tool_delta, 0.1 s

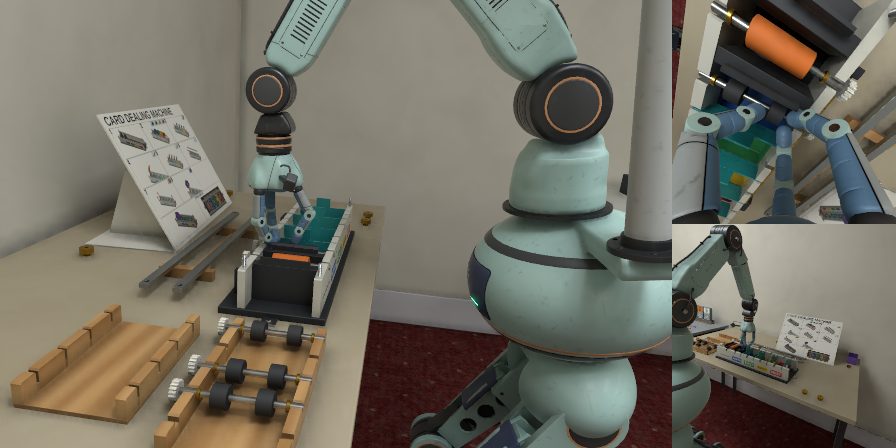R -84 280 855, 7 100 -1, -99 7 14, 21, tips 0 -31 145, 10 6 147, -11 6 148. Base. Camera 368, 2 28 96, 100 -7 0

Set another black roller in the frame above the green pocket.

R512497476500500500502t500498500i501500500m499501499 B500500500
